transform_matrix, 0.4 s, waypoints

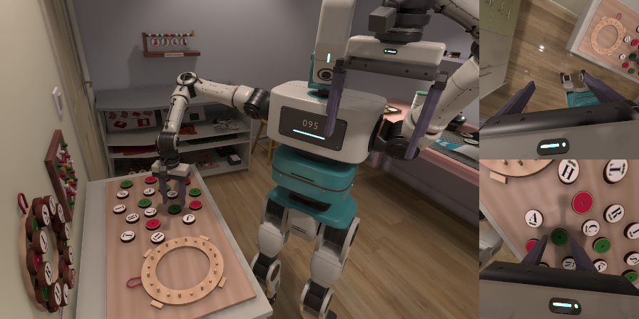R 331 -421 59, 0 0 -100, 41 -91 0, 61. L 395 195 536, 0 0 -100, 0 -100 0, 128. Base. Camera 905 262 745, -72 -49 -49, -57 82 4
right matrix: 0.913 0.408 -0.002 0.331 0.408 -0.913 -0.001 -0.421 -0.003 0.000 -1.000 0.059; gripper: 0.061
left matrix: 1.000 0.001 0.001 0.395 0.001 -1.000 -0.001 0.195 0.001 0.001 -1.000 0.536; gripper: 0.128
base: 0.000 0.000 0.000

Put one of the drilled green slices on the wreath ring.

right matrix: 0.913 0.407 -0.001 0.333 0.407 -0.913 -0.001 -0.421 -0.002 0.001 -1.000 0.028
left matrix: 1.000 0.001 0.000 0.395 0.001 -1.000 -0.001 0.195 0.000 0.001 -1.000 0.536
